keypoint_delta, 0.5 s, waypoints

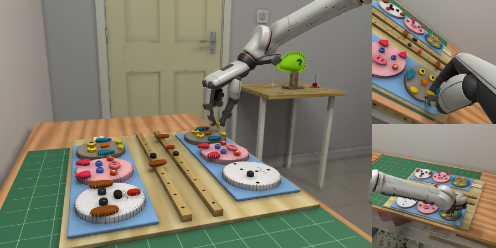R 104 250 972, -9 100 -2, -96 -9 -26, 0, tips 21 51 177, 22 82 178, 9 63 92, -14 60 82, -31 59 75. Base. Camera 321, 0 26 96, 100 -1 0

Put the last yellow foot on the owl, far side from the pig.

R500508499496499500505500502t501505499i500496499m500499504r500499503l501499502 B500500500
